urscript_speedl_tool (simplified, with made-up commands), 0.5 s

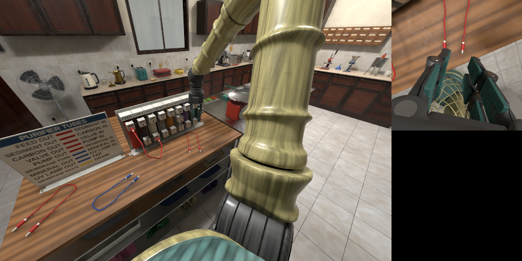R 2 398 700, -1 100 -1, 100 1 -8, 30. Base. Head -54 36. Camera 675, 0 59 80, 100 0 0

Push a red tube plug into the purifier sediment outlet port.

speedl(in_tool([0.013, 0.043, 0.231, 0.00, 0.01, -0.46]), a=5)
rq_move(186)
set_base([0.000, 0.000, 0.000])
set_head([0.00, 0.00])
